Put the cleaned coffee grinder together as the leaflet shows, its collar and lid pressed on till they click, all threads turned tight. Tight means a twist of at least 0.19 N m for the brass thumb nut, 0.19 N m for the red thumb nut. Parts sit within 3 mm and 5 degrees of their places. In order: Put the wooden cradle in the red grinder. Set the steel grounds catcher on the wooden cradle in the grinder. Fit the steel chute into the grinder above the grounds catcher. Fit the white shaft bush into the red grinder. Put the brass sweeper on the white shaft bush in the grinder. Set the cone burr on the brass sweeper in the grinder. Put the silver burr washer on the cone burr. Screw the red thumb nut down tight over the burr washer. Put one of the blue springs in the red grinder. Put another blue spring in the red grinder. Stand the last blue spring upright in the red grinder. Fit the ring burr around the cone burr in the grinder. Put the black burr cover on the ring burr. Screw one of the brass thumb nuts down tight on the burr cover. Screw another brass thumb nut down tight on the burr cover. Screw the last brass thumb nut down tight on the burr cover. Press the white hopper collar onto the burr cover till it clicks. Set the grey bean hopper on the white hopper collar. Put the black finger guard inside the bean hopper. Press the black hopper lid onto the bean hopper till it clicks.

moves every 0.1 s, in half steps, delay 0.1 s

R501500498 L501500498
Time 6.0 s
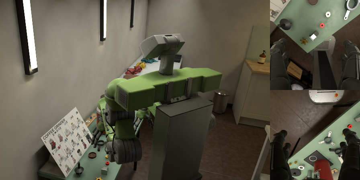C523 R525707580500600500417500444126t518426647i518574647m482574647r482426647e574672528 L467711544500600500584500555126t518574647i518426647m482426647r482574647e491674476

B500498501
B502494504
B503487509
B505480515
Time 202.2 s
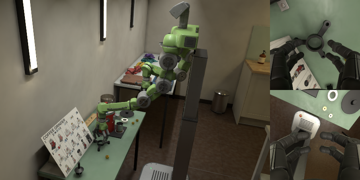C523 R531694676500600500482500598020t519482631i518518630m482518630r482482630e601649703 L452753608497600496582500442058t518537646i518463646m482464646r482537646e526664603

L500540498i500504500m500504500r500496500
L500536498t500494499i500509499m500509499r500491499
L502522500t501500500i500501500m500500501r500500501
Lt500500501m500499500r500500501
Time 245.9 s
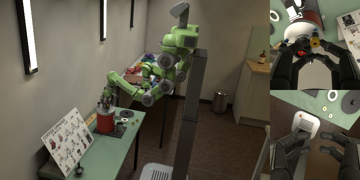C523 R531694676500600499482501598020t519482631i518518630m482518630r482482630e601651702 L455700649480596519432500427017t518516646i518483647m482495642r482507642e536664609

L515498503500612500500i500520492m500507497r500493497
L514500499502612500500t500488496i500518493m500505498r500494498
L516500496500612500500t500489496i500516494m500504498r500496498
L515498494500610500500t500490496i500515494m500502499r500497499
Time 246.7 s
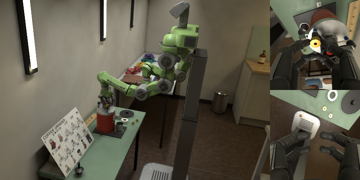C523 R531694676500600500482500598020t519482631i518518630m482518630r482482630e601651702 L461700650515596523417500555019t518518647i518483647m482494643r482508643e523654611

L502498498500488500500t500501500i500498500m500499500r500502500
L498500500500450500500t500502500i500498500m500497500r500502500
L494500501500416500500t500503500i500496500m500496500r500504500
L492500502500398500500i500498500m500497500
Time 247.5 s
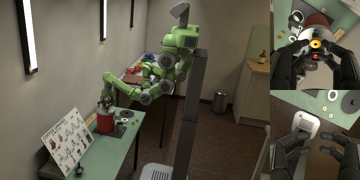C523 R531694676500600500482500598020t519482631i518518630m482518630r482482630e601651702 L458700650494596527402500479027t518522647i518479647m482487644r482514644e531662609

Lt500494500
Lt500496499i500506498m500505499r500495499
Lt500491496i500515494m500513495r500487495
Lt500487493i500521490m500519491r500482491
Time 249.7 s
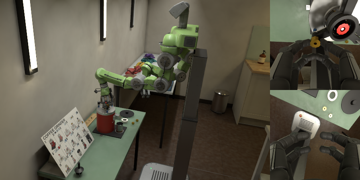C523 R531694676500600500482500598020t519482631i518518630m482518630r482482630e601651702 L462700646527596492530500595016t521516646i518484647m482496642r482505643e516639618

R503498497 L501498496500508502500t497467481i501546468m500533475r500466475
hold
hold
L501498496500526502500i501546468m500533476e499480506
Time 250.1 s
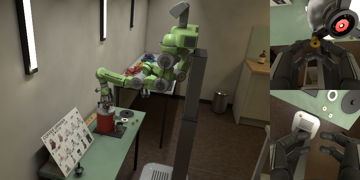C523 R531693676500600499482501598020t519482631i518518630m482518630r482482630e601651702 L462700645526596490536500593016t521516646i518484647m482496642r482505643e516638619

L500498492500546502500i502546468r500467476
L501498494500538500500i502546468
L507498494
L511498493500504500500i500543471
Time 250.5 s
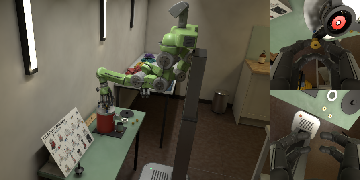C523 R531694676500600499482501598020t519482631i518518630m482518630r482482630e601651703 L461700645523596485556500583014t520516646i518485646m482496642r482505643e516634620

hold
hold
Lt499475488i500534481m500525484r500474484
Lt500491497i500513496m500509496r500490496
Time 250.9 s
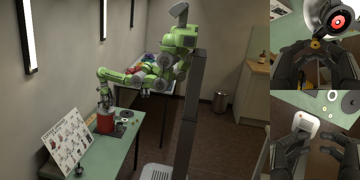C523 R531694676500600499482501598020t519482631i518518630m482518630r482482630e601651703 L461700645522596484557500582014t519516646i518485646m482496642r482505643e516634620

Lt500501500i500500501m500500501r500500501
Lt500501500i500499500m500499500r500501500
L509500494t499501499i500499499m500499499r500501499
Lt499501499i500499499m500499499r500501499
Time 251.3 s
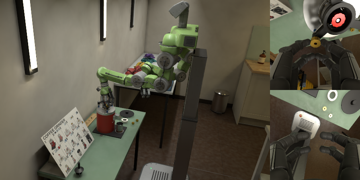C523 R531693676500600500482500598020t519482631i518518630m482518630r482482630e601651703 L462700644522596484557500582022t520519647i518482647m482494644r482508644e517634620

Lt499502499i500498499m500497499r500503499
hold
Lm500498500r500502500
Lm500495501r500505501
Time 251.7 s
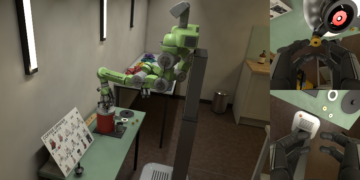C523 R531693676500600500482500598020t519482631i518518630m482518630r482482630e601651702 L462700644523596484556500583025t519522646i518480646m482491642r482510643e517634620

Lt500499500m500493502r500506502
L504498499500496500500r500506502
L504498501500486500500m500494502r500505502
L503498503500456500500
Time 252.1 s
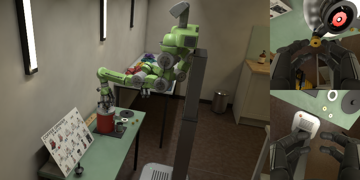C523 R531693676500600500482500598020t519482631i518518630m482518630r482482630e601651702 L462700644523596485555500584025t519521646i518480646m482485644r482516645e516634620

L504498507500426500500
L504498509500408500500m500498501r500502500
L502498510500404500500
L502500508500404500500m500498501r500502501
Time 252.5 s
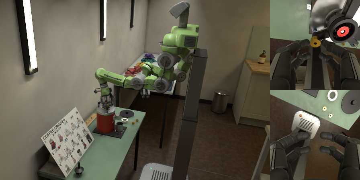C523 R531694676500600500482500598020t519482631i518518630m482518630r482482630e601651702 L462700646528596499504500600025t519521646i518480646m482482645r482518646e516638618

L501500506500412500500m500498501r500502501
L501498506500440500500t499500501
L500498502500470500500t499499500i500502500m500502500r500498500
Lt500501500i500504500m500505500r500496500
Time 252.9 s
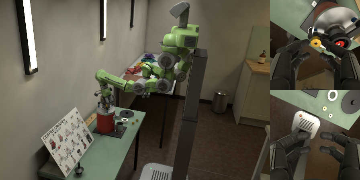C523 R531693676500600500482500598020t519482631i518518630m482518630r482482630e601651702 L462700648524596513453500588025t519521647i518480646m482480646r482520646e519645614

Lt500501500
Lt500499500i500501500m500501500r500499500
Lt500494499i500505498m500505498r500495498
Lt500489497i500513495m500512495r500487495
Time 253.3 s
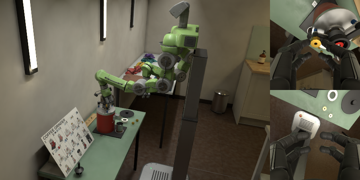C523 R531693676500600500482500598020t519482631i518518630m482518630r482482630e601651702 L462700648524596513452500588023t518521646i518482646m482484646r482517646e519646614

Lt500484494i500521491m500520491r500480491
Li500521491
Lt500484494i500522491m500512495r500488495
Lt500484494
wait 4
L502500500
L502502500
hold
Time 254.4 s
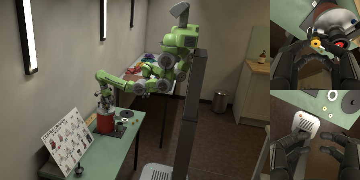C523 R531693676500600500482500598020t519482631i518518630m482518630r482482630e601651702 L462700648524596513452500588018t519518646i518484646m482495643r482506643e519646614

hold
L505502493500544500500t500474487i500535480m500524485r500476485
L506502488500588500500t500463477i500548464m500537470r500463470
L503502487500608500500t500462476i500549462m500538468r500462469
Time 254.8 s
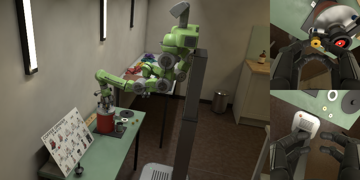C523 R531693676500600500482500598020t519482631i518518630m482518630r482482630e601651702 L462700648526596508470500595017t519518646i518485646m482495642r482505642e518645614

L503500487500602500500t500462476i500549462m500538468r500462469
L502500491500566500500
L503500495500526500500
hold
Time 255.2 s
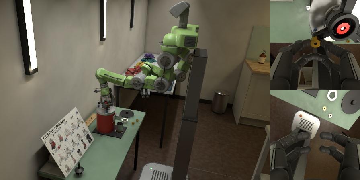C523 R531693676500600499482501598020t519482631i518518630m482518630r482482630e601651702 L462700646526596492527500596016t520517645i518485646m482496642r482505642e516637618

hold
Lt499470484i500541474m500531478r500469478
Lt499489496i500516494m500512494r500488494
Lt500501500i500500501m500500501r500500501
Lt500501500i500499500m500499500r500501500
Lt500501500i500499500m500499500r500501500
Lt500501499i500498499m500499499r500501499
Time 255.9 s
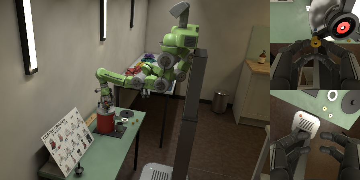C523 R531693676500600500482500598020t519482631i518518630m482518630r482482630e601651702 L462700645526596492528500596021t520519646i518483647m482493643r482507643e516637618

Lm500499499r500501499
Lt500501499
hold
L502498500500496500500
L502498500500486500500
L501498504500456500500t500500501m500496501r500504501
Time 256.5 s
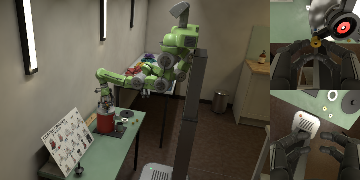C523 R531693676500600500482500598020t519482631i518518630m482518630r482482630e601651702 L462700645527596492527500596024t520521645i518481646m482492642r482508642e516637618

L502498508500424500500t499500501i500499500m500492502r500508502
L502498510500406500500t499499501i500499501m500491503r500509503
L500500508500408500500m500492503r500508503
L501498506500436500500i500499501m500495502
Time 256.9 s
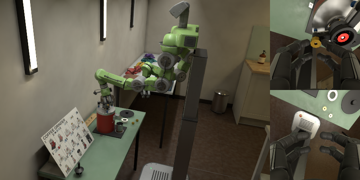C523 R531693676500600500482500598020t519482631i518518630m482518630r482482630e601651702 L462700647527596505480500598025t519521646i518480646m482486644r482514644e517642615

L502500502500470500500t499501500i500502500m500500501r500501501
Li500505500m500503501r500497501
L500500500500498500500
Lt500496499i500505498m500504498r500496498
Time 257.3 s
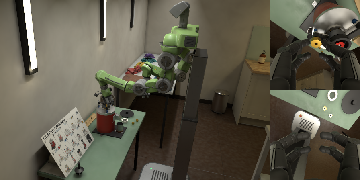C523 R531693676500600500482500598020t519482631i518518630m482518630r482482630e601651702 L462700648524596513453500588024t518522646i518481647m482483646r482518646e519646614

L502498500t500489497i500512495m500512495r500489495
Lt500484495i500520491m500518491r500482491
Lt500485494i500521490m500517492r500483492
Lt500489496i500515494m500505498r500494498
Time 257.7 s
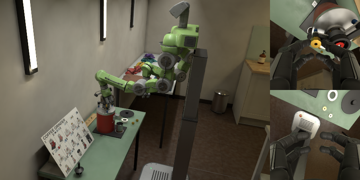C523 R531693676500600500482500598020t519482631i518518630m482518630r482482630e601651702 L462700648524596513452500588019t518519646i518484646m482494642r482507642e519646614

Lt500491497i500513495m500502500r500498500
Lt500490497i500515494m500504499r500496499
Lt500491497i500513495m500503499r500497499
L502498498500508500500t500491497m500502499r500498499
L503498493500544500500t500485494i500520491m500510495r500490495
L504498491500584500500t500482492i500525488m500515492r500485492
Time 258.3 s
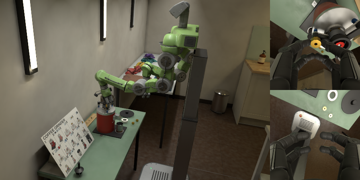C523 R531693676500600500482500598020t519482631i518518630m482518630r482482630e601651702 L462700648525596512457500590019t518519646i518484646m482494643r482507642e519646614

L504498489500604500500t500481492i500526488
L506500488500602500500t499477490i500530485m500519489r500481490
L508500492500568500500t499474487i500534480m500524484r500476485
Lt499471484i500539475m500528480r500472481
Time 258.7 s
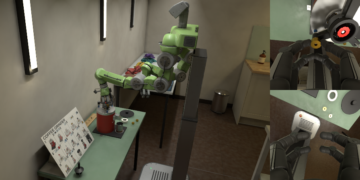C523 R531694676500600500482500598020t519482631i518518630m482518630r482482630e601651702 L462700646527596493523500597017t519518646i518485646m482495642r482505642e516638618

Lt499468482i500543470m500532476r500469477
Lt499465479i501547465m500535472r500465473
L503498497500506500500t498464478i501549463m500537470r500464471
L503498493500536500500i501548463
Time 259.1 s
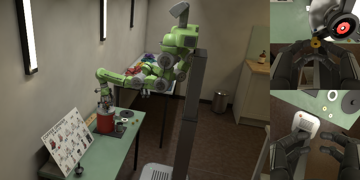C523 R531693676500600500482500598020t519482631i518518630m482518630r482482630e601651702 L462700645526596492528500596016t520517645i518485645m482495642r482505641e516637618

L500500492500570500500i501548463
L498500490500588500500
L504500489500586500500
L509498488500556500500
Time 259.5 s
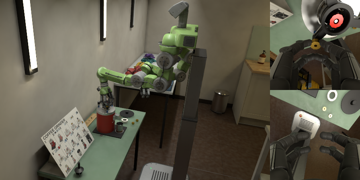C523 R531694677500600499482501598020t519482631i518518630m482518630r482482630e601651703 L460700645520596481569500572013t519515645i518486645m482496642r482505641e516634620

hold
hold
hold
Lt499476486i500537475m500529479r500471479
